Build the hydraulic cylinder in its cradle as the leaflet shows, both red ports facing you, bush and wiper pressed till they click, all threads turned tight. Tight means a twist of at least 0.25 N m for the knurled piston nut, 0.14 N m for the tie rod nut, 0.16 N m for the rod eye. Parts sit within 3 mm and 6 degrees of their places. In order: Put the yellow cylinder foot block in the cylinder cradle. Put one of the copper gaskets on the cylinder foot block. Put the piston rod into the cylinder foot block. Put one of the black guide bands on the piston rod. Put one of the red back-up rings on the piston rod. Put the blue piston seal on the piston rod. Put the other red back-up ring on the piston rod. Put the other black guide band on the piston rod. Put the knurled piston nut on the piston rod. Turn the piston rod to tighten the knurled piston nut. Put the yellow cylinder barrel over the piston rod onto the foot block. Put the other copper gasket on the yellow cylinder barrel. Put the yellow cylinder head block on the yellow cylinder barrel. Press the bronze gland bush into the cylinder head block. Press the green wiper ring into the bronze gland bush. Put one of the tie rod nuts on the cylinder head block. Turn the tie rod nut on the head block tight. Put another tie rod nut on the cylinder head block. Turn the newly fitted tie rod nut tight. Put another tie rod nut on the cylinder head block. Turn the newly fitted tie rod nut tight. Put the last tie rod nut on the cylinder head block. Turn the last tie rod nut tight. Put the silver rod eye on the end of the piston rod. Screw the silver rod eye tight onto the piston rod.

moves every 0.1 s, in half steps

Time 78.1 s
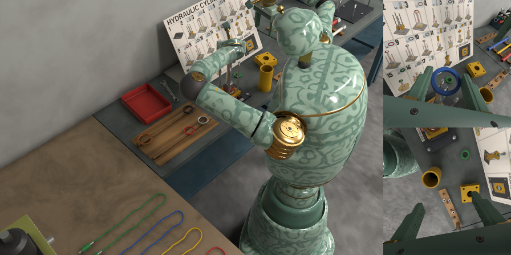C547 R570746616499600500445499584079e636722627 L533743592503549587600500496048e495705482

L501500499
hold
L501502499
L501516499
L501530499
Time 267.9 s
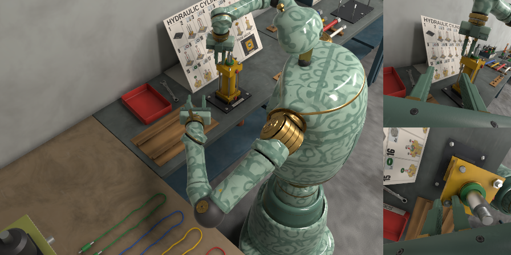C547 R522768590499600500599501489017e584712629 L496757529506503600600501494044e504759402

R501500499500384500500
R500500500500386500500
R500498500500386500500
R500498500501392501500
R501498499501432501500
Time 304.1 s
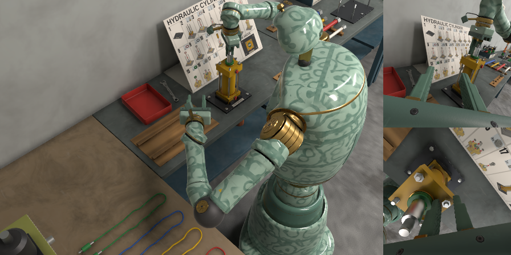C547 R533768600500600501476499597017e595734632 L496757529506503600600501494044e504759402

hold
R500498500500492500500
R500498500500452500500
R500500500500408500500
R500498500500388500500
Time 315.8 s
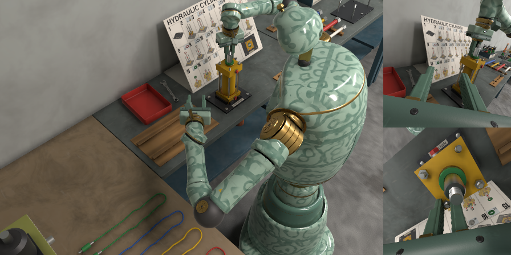C547 R533769599500600501404500474012e596726633 L496757529506503600600501494044e504759402

R503498500500612500500
R501500499500612500500
R501500499499612501500
R501500499499614501500
R501500501500614500500
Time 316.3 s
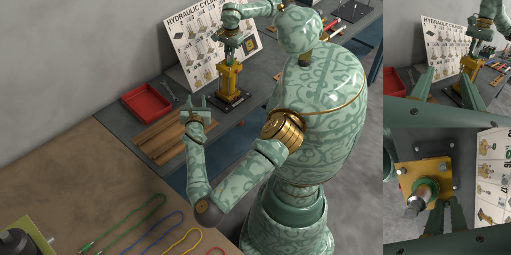C547 R533769599499600501430499571012e595731633 L496757529506503600600501494044e504759402

R501500501500588500500
R500500500500544500500
hold
R500500500
hold
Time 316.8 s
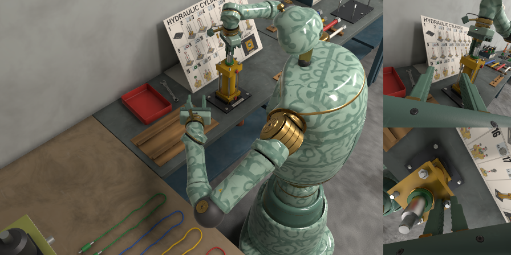C547 R533769599500600501463499593013e595733632 L496757529506503600600501494044e504759402

R500500500500500500510
R500500500500500500505
hold
hold
R503486500
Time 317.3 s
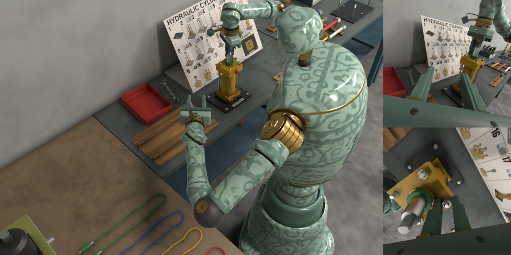C547 R533769600500600501463499593018e595733632 L496757529506503600600501494044e504759402

R509464502
R528472517499484501500
R557512539499456501500
R573540551501430501500
R573546548501414501500
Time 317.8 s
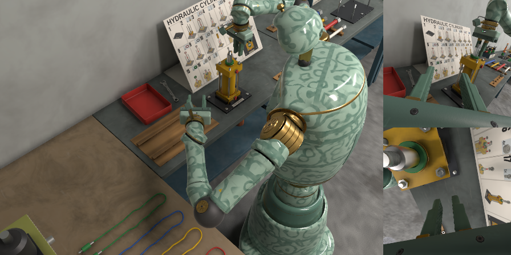C547 R545770608499600500431499572018e609730634 L496757529506503600600501494044e504759402

R567544543501406499500
R563544541501404499500
R564544540501404501500
R567544537501406501500
R571544532503406500500
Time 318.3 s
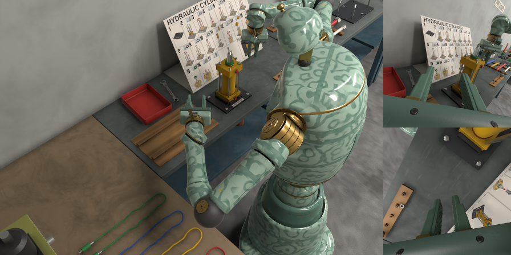C547 R563783619498600500400498490018e634725630 L496757529506503600600501494044e504759402

R571542530503404500500
R572542525500404500500
R573544521500404500500e561472466
R574544520503404500500e554474465
R574542517503404500500
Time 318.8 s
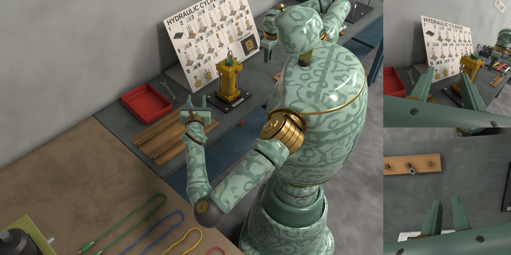C547 R583795626499600500446499416018e651717621 L496757529506503600600501494044e504759402

R574542517501406499500
R576544518501406499500
R570540516503414500500
R556530510501432501500e519482479
R534518507500456500500e511494488
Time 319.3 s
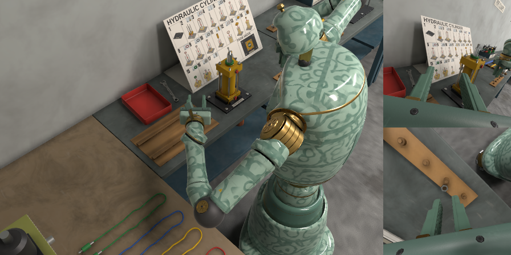C547 R601805629499600500519501402018e659709614 L496757529506503600600501494044e504759402

R513506504500480500500
hold
hold
hold
R501526501501502499500
R501550501501502496500
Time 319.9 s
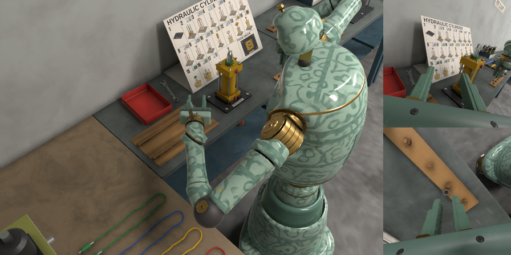C547 R602808630499600501523501403018e659710614 L496757529506503600600501494044e503758402

R499550501
R499534501
R501516499
hold
hold
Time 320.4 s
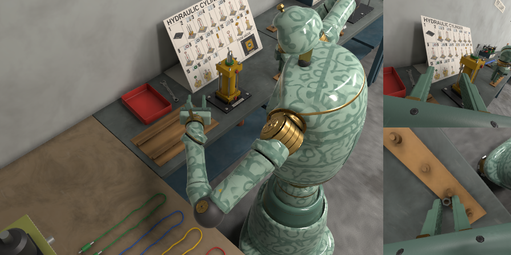C547 R602816630501600501523501403018e655713618 L496757529506503600600501494044e503758402

R500500500500502500482
hold
hold
hold
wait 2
R499474499
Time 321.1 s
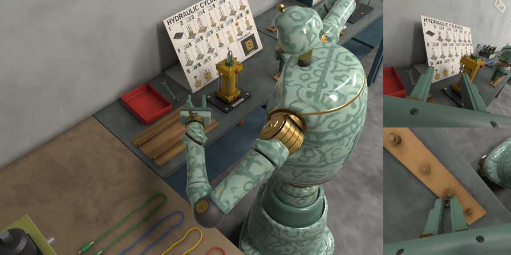C547 R601815630501600501522500402012e655713618 L496757529506503600600501494044e503759402

R493444493500498500500
R467424477500490500500
R437418459500482500500e497500503
R421416449500466500500e482514516
R416418447499450499500
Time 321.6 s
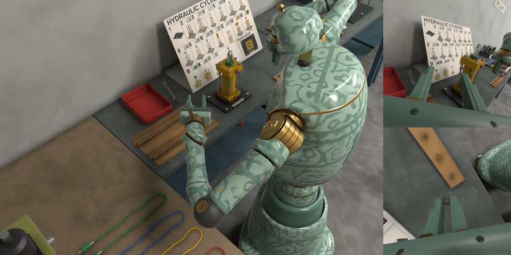C547 R587794621500600502541501409012e656711617 L496757529506503600600501494044e504759402

R416418447499442499500
R416418447500440500500
R416418447500440500500
R417418445499440499500
R416418447499438499500
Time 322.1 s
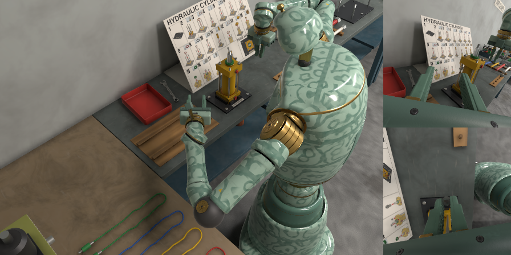C547 R565772607500600502583501444012e636723629 L496757529506503600600501494044e503758402

R416418447497438500500e357554534
R414416445497440500500e349512519
R416416444500440500500e360468507
R416416444500438500500e377436495
R417420445499436501500e389430482
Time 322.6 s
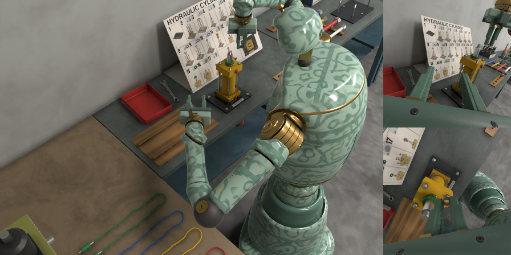C547 R542749593500600502600500498012e599723633 L496757529506503600600501494044e503759402

R421440444499430501500e406436476
R434472442499424501500e420458472
R465532449499426501500e450506484
R497584462499434501500e484546499
R512588475499450501500
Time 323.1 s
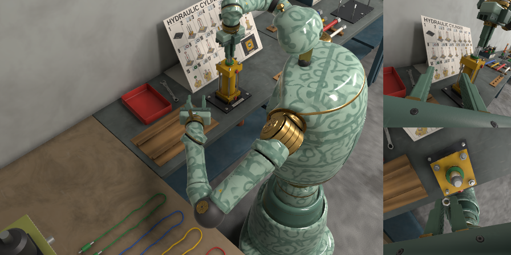C547 R531755580500600501580500559012e581718628 L496757529506503600600501494044e504759402

R512562484500468500500
R508530491500484500500
R503508497
hold
hold
